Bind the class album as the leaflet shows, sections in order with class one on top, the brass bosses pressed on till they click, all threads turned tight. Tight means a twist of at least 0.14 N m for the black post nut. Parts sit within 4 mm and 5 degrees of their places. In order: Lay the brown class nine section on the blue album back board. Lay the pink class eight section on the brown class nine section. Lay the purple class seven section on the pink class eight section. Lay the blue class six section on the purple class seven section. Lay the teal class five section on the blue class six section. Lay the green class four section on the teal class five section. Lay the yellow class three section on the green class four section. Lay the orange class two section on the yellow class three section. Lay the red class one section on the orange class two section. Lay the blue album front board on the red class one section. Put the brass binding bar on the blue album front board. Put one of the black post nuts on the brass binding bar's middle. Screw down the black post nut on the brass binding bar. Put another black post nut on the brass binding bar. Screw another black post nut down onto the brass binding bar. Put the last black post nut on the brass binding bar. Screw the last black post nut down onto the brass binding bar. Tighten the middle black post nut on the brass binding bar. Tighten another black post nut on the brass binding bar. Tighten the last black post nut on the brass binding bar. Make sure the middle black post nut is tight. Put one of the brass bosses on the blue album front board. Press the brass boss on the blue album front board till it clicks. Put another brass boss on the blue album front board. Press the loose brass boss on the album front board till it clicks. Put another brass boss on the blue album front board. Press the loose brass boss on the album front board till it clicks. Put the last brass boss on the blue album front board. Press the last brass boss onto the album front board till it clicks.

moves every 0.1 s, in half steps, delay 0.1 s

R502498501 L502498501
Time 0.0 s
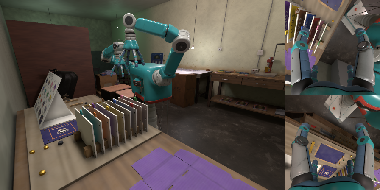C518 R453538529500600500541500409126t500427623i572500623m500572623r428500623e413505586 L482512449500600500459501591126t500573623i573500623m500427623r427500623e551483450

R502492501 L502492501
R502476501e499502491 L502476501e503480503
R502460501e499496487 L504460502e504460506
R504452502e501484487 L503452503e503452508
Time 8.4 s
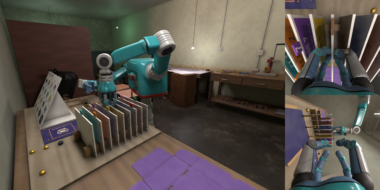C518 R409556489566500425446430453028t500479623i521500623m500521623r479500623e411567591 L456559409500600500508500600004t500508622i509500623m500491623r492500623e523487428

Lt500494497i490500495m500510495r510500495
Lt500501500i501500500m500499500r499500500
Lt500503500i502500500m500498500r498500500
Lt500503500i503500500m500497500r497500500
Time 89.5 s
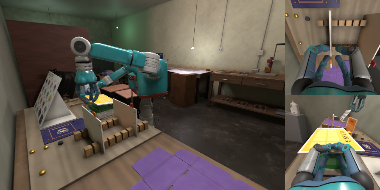C518 R409571491563504423438562452004t500493623i508500623m500509623r491500623e408566598 L440545390501600501507499600024t500519623i519500623m500481623r481500623e505509417

R500510506512500487500 L502518494
hold
R504496502500500500500
hold
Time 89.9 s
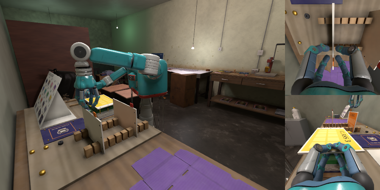C518 R409574492564505423443570457004t500493623i508500623m500509623r491500623e408567598 L440549388500600500507500600024t500519623i519500623m500481623r481500623e505510417

R502496501
L504498502
R502498501500504500500 L503508503
R503500499500506500500 L503520503
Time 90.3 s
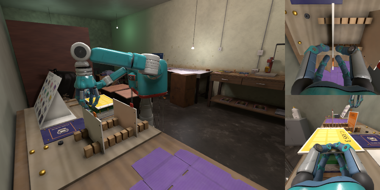C518 R409573492563505423442570458004t500493623i508500623m500509623r491500623e408567598 L440550388500600499507501600024t500519623i519500623m500481623r481500623e505510417

R502504501 L504528502
R502504501 L503530499
R502506501498500499500 L502528501
R502506501 L502524501t500497500i496500500m500504500r503500500
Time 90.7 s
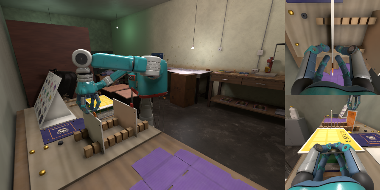C518 R409575492562506421441570459004t500493623i508500623m500509623r491500623e408568599 L440556388500600499507501600024t500519623i519500623m500481623r481500623e507512416

R502504501500500500500i467500470m499465470 L502516501t500496500i495500500m500505500r504500500
R502502501 L502508501t500496500i495500500m500505500
R502500501503500503500e495492502 Lt500496500i495500500m500506500r504500500
R504498502505500504500e490488503 L502498501t500496500i495500500m500506500r504500500
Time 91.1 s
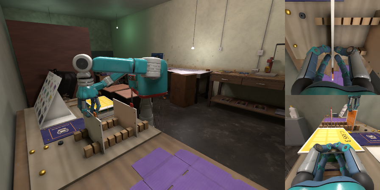C518 R409576492562506421441570459004t500493623i508500623m500509623r491500623e408568599 L440560388500600499507501600016t500515623i515500623m500486623r484500623e507514416

R502496501 Lt500496501i495500500m500506500r504500501
Lt500496500i495500499m500506499r504500500
Lt500501500i496500500m500501499r505500500
Rm499465469 Lt500494497i493500496m500508495r507500496
Rm499465469 Lt500484491i479500487m500522486r520500487
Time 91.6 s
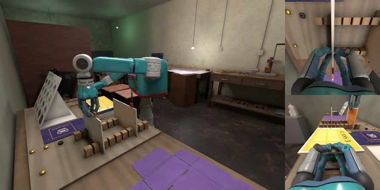C518 R409577492561509422440570461004t500493623i508500623m500509623r491500623e407567599 L440559388500600499507501600009t500512624i510500624m500490624r488500624e507514416

Rm499465469 Lt500476483i469500474m500533474r531500475
Rm499465469 Lt500475481i467500470m500535470r533500472
R503496499503500503500m499465469 Lt500476482i467500471
R503494499506500507500m499465469
